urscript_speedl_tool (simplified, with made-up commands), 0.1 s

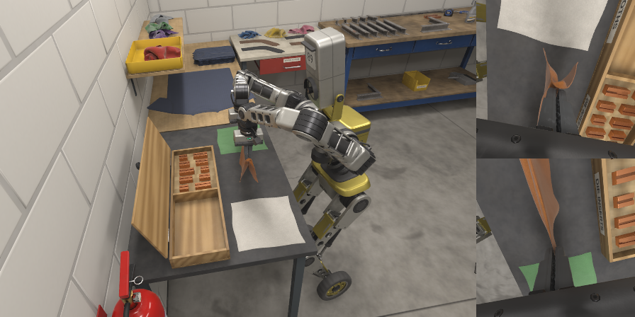R -24 774 1156, -4 100 0, -99 -4 -14, 2. L 0 774 987, -5 100 0, -99 -5 -14, 2. Base. Camera 1793, -3 62 78, 100 5 0

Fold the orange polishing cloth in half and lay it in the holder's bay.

right: speedl(in_tool([0.000, 0.000, 0.000, 0.00, 0.00, 0.00]), a=5)
right: rq_move(245)
left: speedl(in_tool([0.000, 0.000, 0.000, 0.00, 0.00, 0.00]), a=5)
left: rq_move(244)
set_base([0.000, 0.000, 0.00])
